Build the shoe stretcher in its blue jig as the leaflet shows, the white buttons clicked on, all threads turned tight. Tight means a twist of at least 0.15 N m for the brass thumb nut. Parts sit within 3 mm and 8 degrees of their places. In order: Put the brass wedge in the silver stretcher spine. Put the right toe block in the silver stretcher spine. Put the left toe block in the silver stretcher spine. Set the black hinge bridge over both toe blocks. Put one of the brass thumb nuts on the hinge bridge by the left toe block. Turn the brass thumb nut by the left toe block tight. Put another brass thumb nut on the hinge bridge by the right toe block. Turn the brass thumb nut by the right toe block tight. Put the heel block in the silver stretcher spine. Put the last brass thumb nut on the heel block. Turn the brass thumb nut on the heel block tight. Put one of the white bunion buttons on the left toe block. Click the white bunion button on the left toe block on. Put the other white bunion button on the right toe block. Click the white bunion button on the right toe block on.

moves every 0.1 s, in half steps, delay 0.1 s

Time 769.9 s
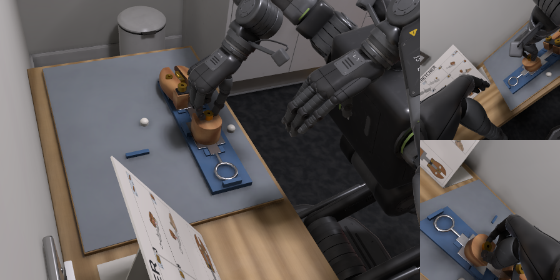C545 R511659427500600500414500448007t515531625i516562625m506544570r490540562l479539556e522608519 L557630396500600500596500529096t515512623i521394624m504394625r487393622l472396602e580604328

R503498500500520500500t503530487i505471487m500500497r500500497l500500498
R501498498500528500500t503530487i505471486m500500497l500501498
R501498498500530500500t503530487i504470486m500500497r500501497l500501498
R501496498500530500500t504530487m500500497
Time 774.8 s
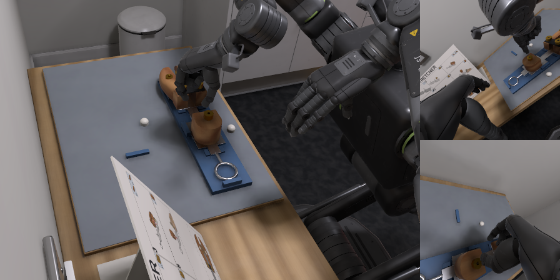C545 R501653430501600500409501541017t515525624i515569626m506544574r490540566l478539559e525596499 L557630396500600500596500529096t515512623i521394624m504394625r487393622l472396602e580604328

R413550530500554503500e483522470
R423546527500550503500e490512465
R431540524502544501500e490514465
R445534520502536501500e486520473
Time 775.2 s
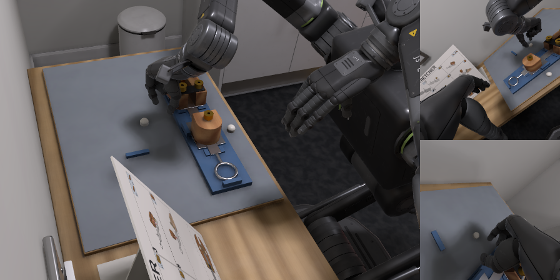C545 R485662435500600500428500569017t515525624i515569626m506544574r490540566l478539559e522600493 L557630396500600500596500529096t515512623i521394624m504394625r487393622l472396602e580604328

R455532517500528500500
R470528511499520502500
R484522507
R496512502500504503500
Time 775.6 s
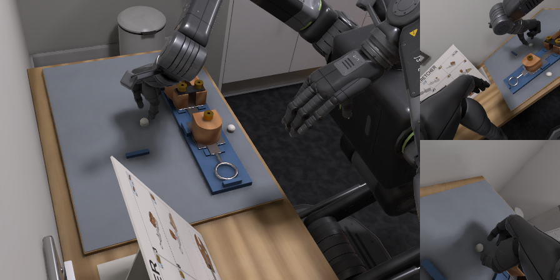C545 R477669437500600501441500581017t515525624i515569626m506544574r490540566l478539559e519604489 L557630396500600500596500529096t515512623i521394624m504394625r487393622l472396602e581603328

hold
hold
hold
R500506503498500499500
R500514503
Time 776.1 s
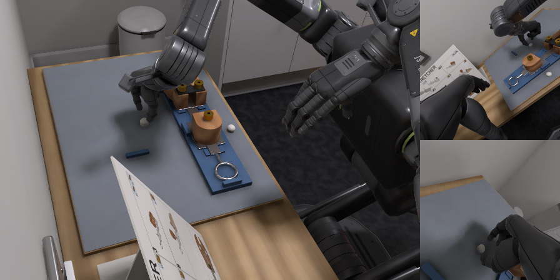C545 R476670437499600501442499581017t515525624i515569626m506544574r490540566l478539559e518605489 L557630396500600500596500529096t515512623i521394624m504394625r487393622l472396602e581603328

R500522503498498499500
R502524501498498499500
R502522501
R502516501
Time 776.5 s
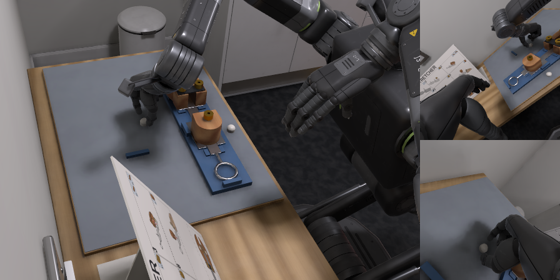C545 R476673438500600500441500581017t515525624i515569626m506544574r490540566l478539559e517607489 L557630396500600500596500529096t515512623i521394624m504394625r487393622l472396602e580603328

R502508501
hold
hold
Rt500502500i500497500
Rt500505500i500494500
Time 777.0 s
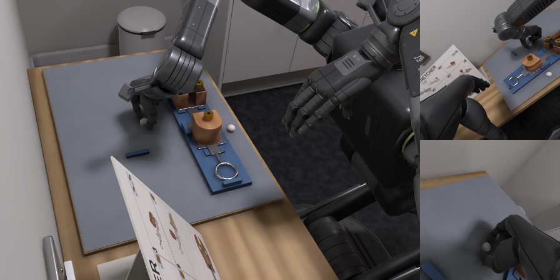C545 R476676437500600500441500581017t515525624i515569626m506544574r490540566l478539559e517608489 L557630396500600500596500529096t515512623i521394624m504394625r487393622l472396602e581603328

hold
Rt500504500i500493499
Rt500503500i501492499
Rt500503500i501494500
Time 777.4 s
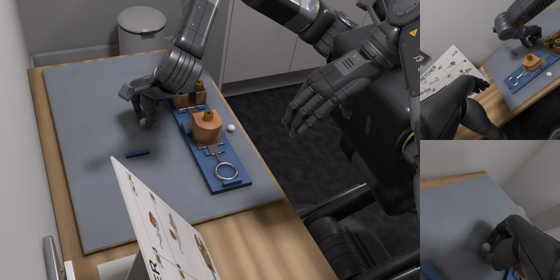C545 R476676438500600500441500581009t515530624i515564626m506544574r490540566l478539559e517608489 L557630396500600500596500529096t515512623i521394624m504394625r487393622l472396602e580603328

Rt500499500i500498500
Rt500504499i501495498m500500499r500500499l501500499
R502498501t500506498i501493497m500500497r500500497l501500497
R503486505500504500500t501508498i501492498
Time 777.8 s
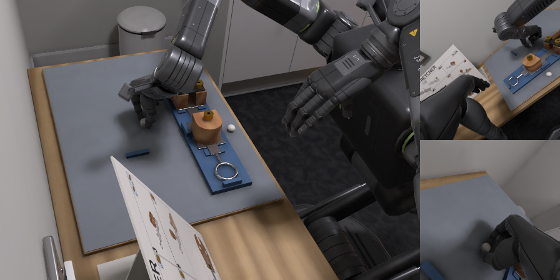C545 R476676438500600500441500581008t515530624i516561626m506544574r490540566l479539559e517608489 L557630396500600500596500529096t515512623i521394624m504394625r487393622l472396602e580603328

R507472514500508500500i501493498m500500497r500500497l501500497
R515458533500516500500m500500497r500500497e513476519
R525454552500526500500i501494498m500500497l500500498
R533450574500538500500m500500497r500500497l500501498
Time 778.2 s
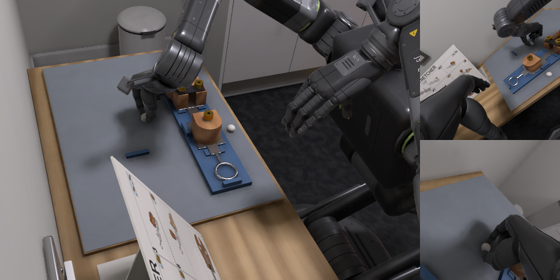C545 R477672440500600500445500584006t515530624i516559625m506544570r490540562l479539555e518606491 L557630396500600500596500529096t515512623i521394624m504394625r487393622l472396602e581603328

R538448586500544500500e526464553
R538450586500544500500m500500497r500501498l500501498e535456549
R536454579500540500500e534460544
R532462565501534498500
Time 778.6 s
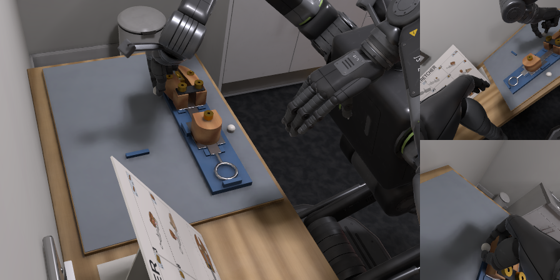C545 R483663454500600499468501595007t515530624i516559625m507544567r490540559l479540553e523599501 L557630396500600500596500529096t515512623i521394624m504394625r487393622l472396602e580603328

R525472554501530498500t501508498m500500499r500501499l500501500
R519488539501522498500
R512500526501514498500
hold
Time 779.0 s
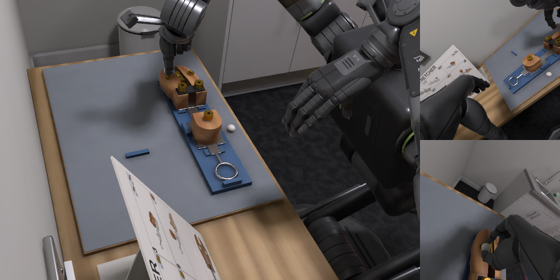C545 R488658465500600500488500599006t515531624i516560625m507544565r490541558l478541552e527596508 L557630396500600500596500529096t515512623i521394624m504394625r487393622l472396602e580603328

R503500505
R502498501
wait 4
R502502501
R502508501
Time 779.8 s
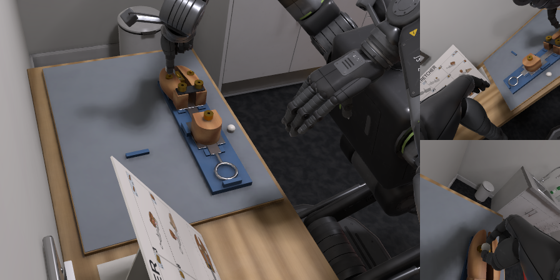C545 R489658467501600500490500600006t515531624i516560625m507544565r490541558l478541552e527596509 L557630396500600500596500529096t515512623i521394624m504394625r487393622l472396602e580603328

R502512501500500503500
R502512501500498503500
R502510501
R502510501
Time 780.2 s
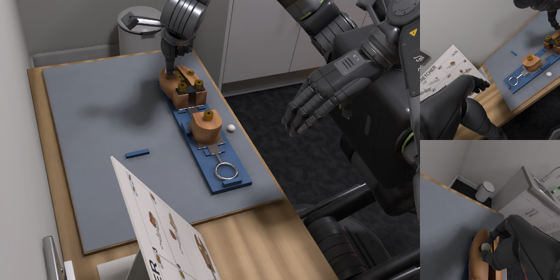C545 R488660467499600500490500599006t515531624i516560625m507544565r490541558l478541552e526597509 L557630396500600500596500529096t515512623i521394624m504394625r487393622l472396602e580603328

R503510500
R503508500
hold
hold
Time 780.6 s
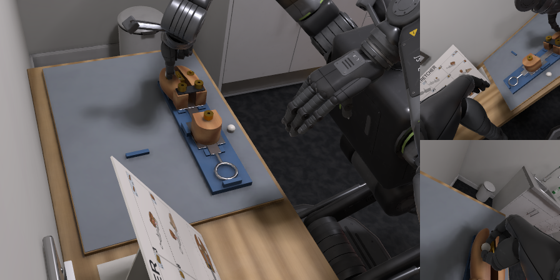C545 R488662467499600500490500599006t516531624i516560625m507544565r490541558l478541552e526597509 L557630396500600500596500529096t515512623i521394624m504394625r487393622l472396602e580603328

hold
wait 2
R501498498
hold
hold
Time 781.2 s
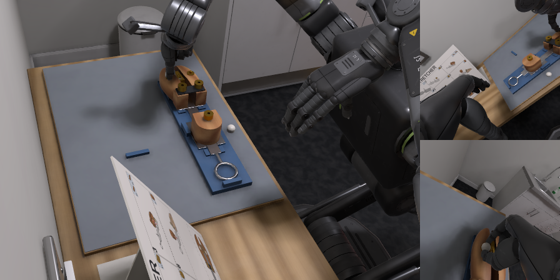C545 R488663467499600500490500599006t516531624i516560625m507544565r490541558l478541552e525598509 L557630396500600500596500529096t515512623i521394624m504394625r487393622l472396602e580603328

hold
Rt500504499i500496499r500501500
Rt500501500i500499500r500501500
Rt500499500i500501500r500499500
Rt500498500i500501500r500499500
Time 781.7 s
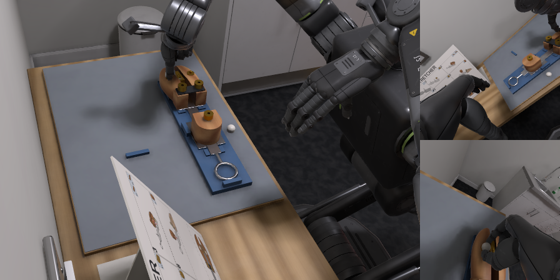C545 R488663467499600500489500599007t515531624i515561626m507544565r490542558l478541552e525598509 L557630396500600500596500529096t515512623i521394624m504394625r487393622l472396602e580603328

R503494500t500498500i500501500
R503486500t500497500i500502500
R503478500t500499500
R502476501m500500501
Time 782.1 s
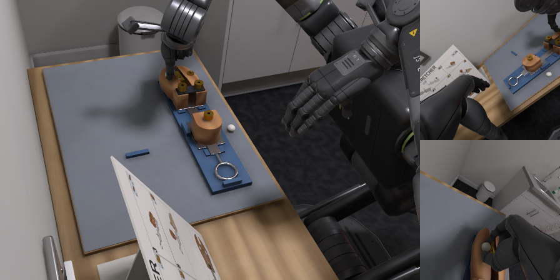C545 R488662467499600500489500599010t515529624i515563626m507544565r490541558l478541553e526597509 L557630396500600500596500529096t515512623i521394624m504394625r487393622l472396602e580603328

R502482501i500502500m500500502r500500502l500499502
Rt500499500m500497504l501497503
Rm500497505r500499506l501498503
Rl500499503
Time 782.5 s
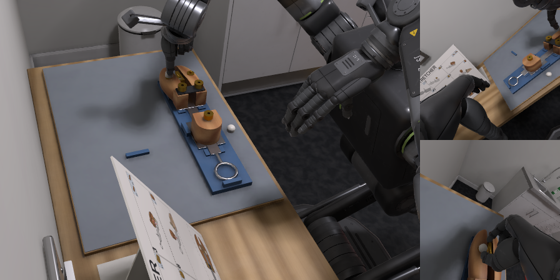C545 R488659467499600500489500599011t515528624i516566626m507543567r491541559l479540554e526596509 L557630396500600500596500529096t515512623i521394624m504394625r487393622l472396602e580603328

Rm500500502r499500504l500500502
Rt500504501i500494500m499502504r499500503l500500503
R502500501r500500502
R502500501498498499500t500505500i500493500
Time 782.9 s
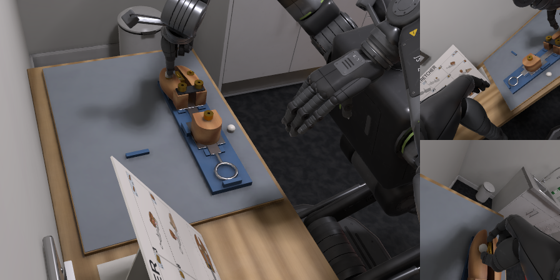C545 R488659467499600500489500599010t515528624i515565626m506542571r490540565l479539558e526596509 L557630396500600500596500529096t515512623i521394624m504394625r487393622l472396602e580603328

Rt500506500i501495500m500501501
Rt500502499i500498499
Rt500510497i501490497m500500499r500500499
R503500500t500503500i500499500m501500500r499500500
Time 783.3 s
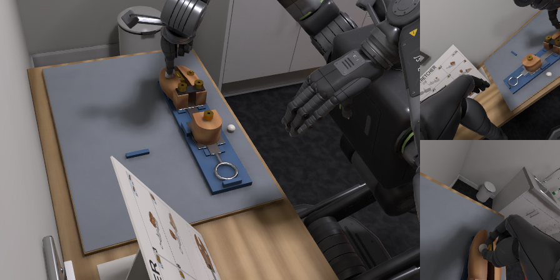C545 R488659467500600500489500599001t515534625i516557626m506543574r490540566l479539559e526597509 L557630396500600500596500529096t515512623i521394624m504394625r487393622l472396602e580603328

R503506500t500505499i501496499m500500499
R503510500t501512496i502488495m500500497r500500497l500501498
R502512501t500498501i500503501m500500501r501500500l500500501
R500512500m500500502r500500501
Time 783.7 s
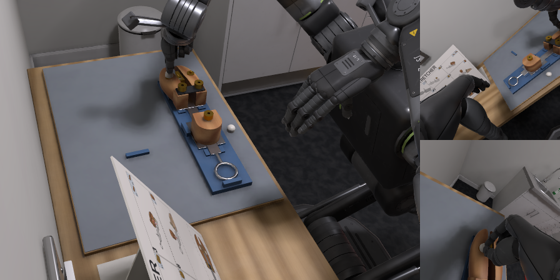C545 R488660467500600500489500599000t515541623i517552624m506543573r490540565l478539559e526597509 L557630396500600500596500529096t515512623i521394624m504394625r487393622l472396602e580603328

R501516498t500497501
Ri499504501
R501514498t500499500i499504501
hold
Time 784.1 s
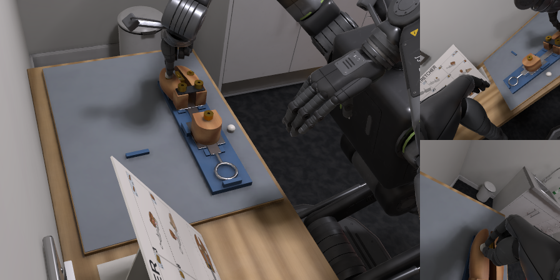C545 R488661467500600500489500599000t515538624i517555625m506543574r490540566l478539560e526598509 L557630396500600500596500529096t515512623i521394624m504394625r487393622l472396602e580604328

R502510501
hold
R502506501t500494501i498508501
R502490501t501487500i498515500
R507472498t501483500i498520500
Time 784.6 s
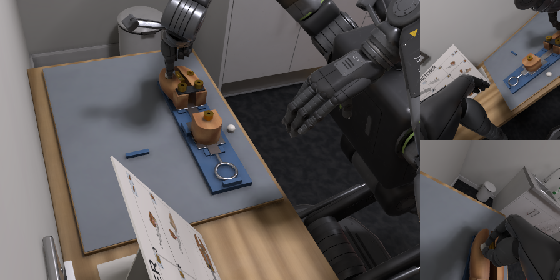C545 R488661466500600500489500599001t515535624i516558625m506544574r490540566l478539560e525598509 L557630396500600500596500529096t515512623i521394624m504394625r487393622l472396602e580604327

R521450487500494500500t500490500i499512500e519474492
R542444467500486500500t499498500i500501500e524466483
R570458443502474501500i501496500e523464472
R591478424502468501500t500502500i501496500e526460459
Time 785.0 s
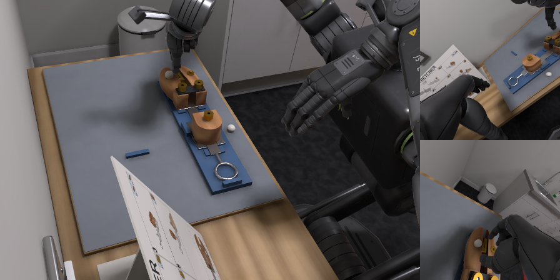C545 R493653463500600500483500599020t515523624i515572625m506543574r490540566l478539560e528594508 L557630396500600500596500529096t515512623i521394624m504394625r487393622l472396602e580604328

R601496415502464501500e534452443
R604504415500464500500e534456437
R603508416500462500500e526468436
R595518423500466500500e516482436
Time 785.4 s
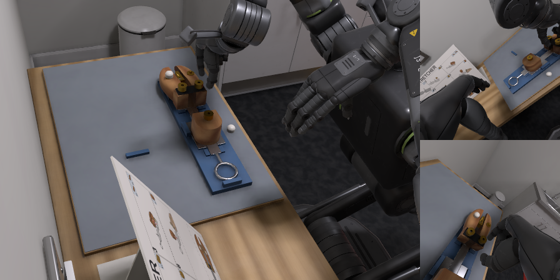C545 R512653447499600501461499592017t515524624i516570625m506543574r490540566l478539560e534586499 L557630396500600500596500529096t515512623i521394624m504394625r487393622l472396602e580604328

R576536439500472497500e506494440
R555554455500480497500
R530562476
R513562490
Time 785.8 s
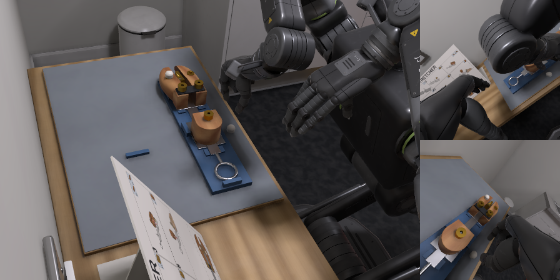C545 R525660436499600501446499584017t515524624i516570625m506543574r490540566l478539560e537583487 L557630396500600500596500529096t515512623i521394624m504394625r487393622l472396602e580603328

R504548501
R500534503
R500516503
hold
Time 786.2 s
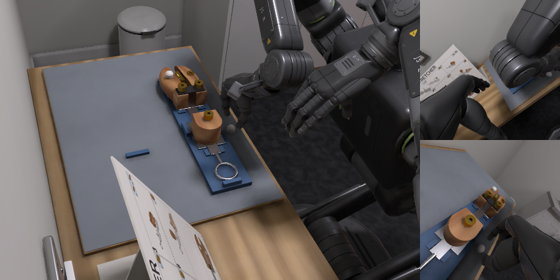C545 R526669436500600501445499584017t515524624i516570625m506543574r490540566l478539560e534586483 L557630396500600500596500529096t515512623i521394624m504394625r487393622l472396602e580604328

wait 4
R500498503
hold
hold
hold
R502506504499498502500
R501516506497496500500
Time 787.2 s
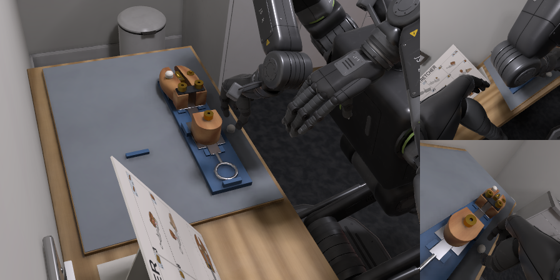C545 R526670436500600501445499584017t515524624i516570625m506543574r490540566l478539560e533587483 L557630396500600500596500529096t515512623i521394624m504394625r487393622l472396602e580604328

R501524506
R502526504
R502524504
R502518501
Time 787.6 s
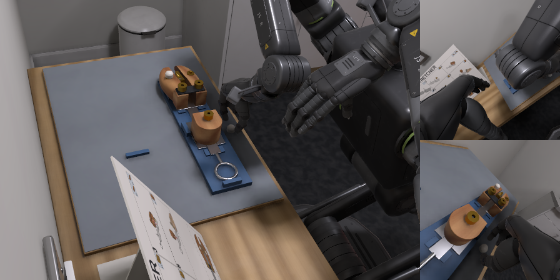C545 R526673436500600500444500583017t515524624i516570625m506543574r490540566l478539560e532588483 L557630396500600500596500529096t515512623i521394624m504394625r487393622l472396602e580604328

R502508501
hold
Rt500501500
Rt500505499i500495499m500500499r500500499l501500499
Rt501510498i501491498m500500497r500500497l501500497
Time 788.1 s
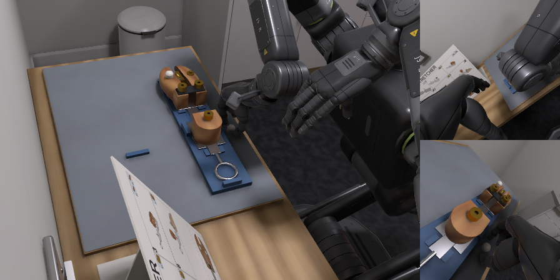C545 R526676436499600500444500583017t515524624i516570625m506543574r490540566l478539560e531589482 L557630396500600500596500529096t515512623i521394624m504394625r487393622l472396602e580603328

Rt501510498i501490498
Rm500500497r500500497l501500497
R502490501t500502500i500498500m500500497r500500497l501501497
R502476501i500498500m500500497
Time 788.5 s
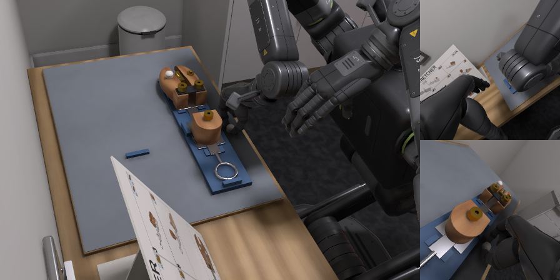C545 R526676436500600500444500583006t516532623i516563624m506543571r490540563l479539557e531589482 L557630396500600500596500529096t515512623i521394624m504394625r487393622l472396602e580604328

R499454504t500503499i500497499m500500497r500500497l500500498
R496434507500502500500t500504499i500496499m500500497r500501497l500500498
R485422524500508500500m500500497
R471422548500520500500m500501498l500501499
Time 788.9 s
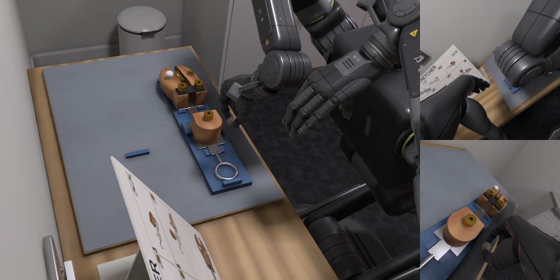C545 R525669437500600500444500583006t516532623i516562624m507544567r490540559l479540554e533587485 L557630396500600500596500529096t515512623i521394624m504394625r487393622l472396602e580603328

R454432571500528500500m500501498r500501499l500501499
R443446588500536500500t500504499l500501499e510498579
R439460593500538500500r500502499e509504574
R437466596500540500500e507508570
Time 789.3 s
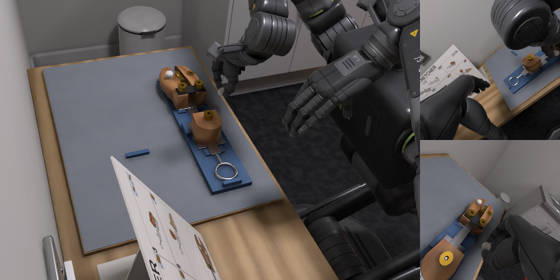C545 R518656448500600499458500591007t516532623i516562624m507545564r490541558l478541552e535585499 L557630396500600500596500529096t515512623i521394624m504394625r487393622l472396602e580604328

R439472593502538501500
R443480585502534501500
R457500568503528500500
R469522547503520500500
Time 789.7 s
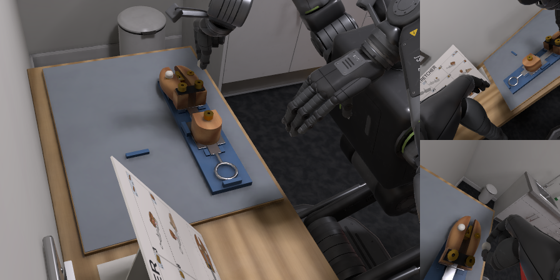C545 R506651465500600499481501598007t516532623i516562624m507545564r490543557l478541552e536587511 L557630396500600500596500529096t515512623i521394624m504394625r487393622l472396602e580603328

R484534526502510501500
R494536511
R502524501
R503512500
